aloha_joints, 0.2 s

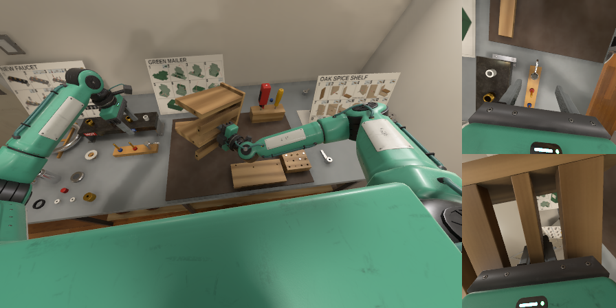R joints 68 35 -111 112 -46 -53 44, 590 1 202, 80 59 -4, -22 24 -95, 18. L joints 55 48 -48 89 75 -99 120, 636 342 207, -1 -17 -99, -100 1 1, 72. Torso joints 790. Base. Head -9 58. Camera 126 -9 706, 52 -8 -85, -15 -99 0
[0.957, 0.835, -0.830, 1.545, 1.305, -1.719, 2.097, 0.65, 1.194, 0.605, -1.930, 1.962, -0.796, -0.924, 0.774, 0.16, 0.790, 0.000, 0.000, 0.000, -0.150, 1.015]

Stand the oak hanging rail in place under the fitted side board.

[0.955, 0.836, -0.830, 1.548, 1.305, -1.718, 2.098, 0.65, 1.246, 0.668, -1.977, 1.919, -0.963, -0.809, 0.771, 0.00, 0.791, 0.000, 0.000, 0.000, -0.149, 1.015]
